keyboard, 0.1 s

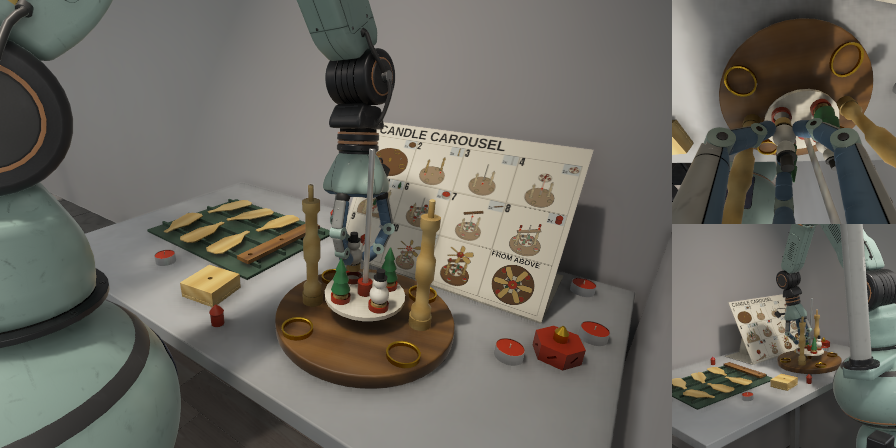R 29 296 567, -2 98 -20, 50 -17 -85, 22, tips 0 -19 146, 17 10 146, -16 9 146. Base. Camera 399, 0 40 92, 100 -1 0

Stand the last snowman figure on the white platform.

> x15
